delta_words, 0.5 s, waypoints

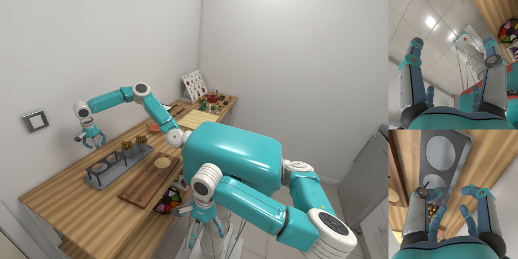R -496 597 755, 5 100 7, -58 -3 82, 41, tips 0 -27 123, 27 0 123, 0 27 123, -27 0 123. L 55 572 324, 0 100 0, -90 0 43, 126, tips 0 73 123, 73 0 123, 0 -73 123, -73 0 123. Base. Camera 1638, 3 53 85, 100 -6 0

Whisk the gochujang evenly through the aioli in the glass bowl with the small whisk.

R right 1 away 1 open 1i500500501m500501501r499500501 L away 1 tipaway 0 B339501496
